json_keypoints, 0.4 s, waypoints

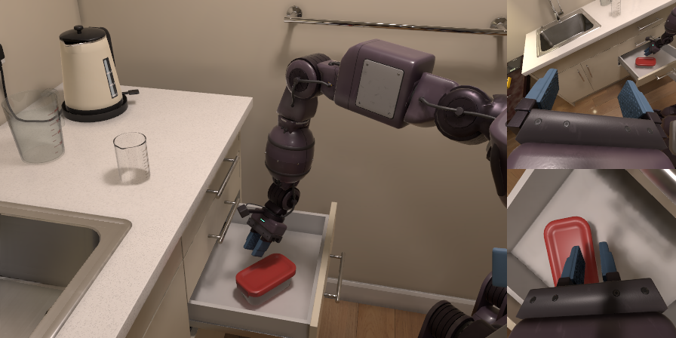R 438 -628 598, 58 4 -81, 11 -99 3, 26. L 549 89 1153, 44 -85 -29, -86 -31 -41, 94. Camera 1017 302 1536, -45 -72 -53, -85 53 0
{"right": {"points": [368.9, -632.9, 696.2, 435.6, -605.2, 597.8, 440.8, -650.8, 599.1]}, "left": {"points": [495.7, 191.0, 1187.9, 500.0, 71.6, 1129.8, 597.7, 106.6, 1176.9]}}

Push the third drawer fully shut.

{"right": {"points": [316.6, -580.0, 736.9, 391.3, -579.9, 642.4, 389.5, -599.8, 643.1]}, "left": {"points": [495.8, 191.0, 1187.5, 500.1, 71.6, 1129.3, 597.9, 106.6, 1176.4]}}
